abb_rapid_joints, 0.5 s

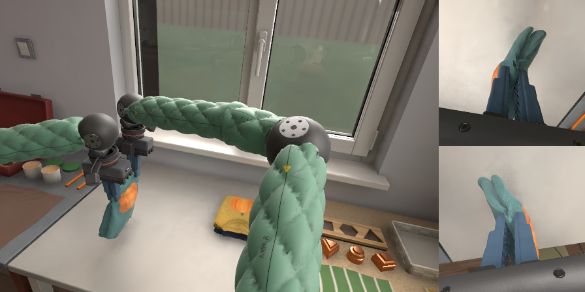R joints 117 10 -108 84 -56 85 67, 760 147 203, -13 -1 -99, 0 -100 1, 8. L joints 97 46 -77 122 97 -102 77, 637 144 202, 12 0 -99, 0 100 0, 8. Torso joints 466. Base. Camera 104 -228 686, 88 14 -46, 20 -98 7
T_ROB_R: MoveAbsJ [117.2,10.0,-107.5,83.8,-55.7,84.6,67.2], vmax, fine, tool0;
T_ROB_R: g_MoveTo 7.6;
T_ROB_L: MoveAbsJ [97.3,46.2,-76.6,122.2,97.0,-101.5,76.6], vmax, fine, tool0;
T_ROB_L: g_MoveTo 7.7;
Set_torso [465.6];
Set_base [0.0,0.0,0.0];

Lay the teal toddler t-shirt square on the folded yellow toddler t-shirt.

T_ROB_R: MoveAbsJ [118.0,11.6,-108.3,85.3,-55.1,84.1,68.8], vmax, fine, tool0;
T_ROB_R: g_MoveTo 6.7;
T_ROB_L: MoveAbsJ [97.3,44.9,-76.3,121.8,97.2,-101.4,75.1], vmax, fine, tool0;
T_ROB_L: g_MoveTo 7.1;
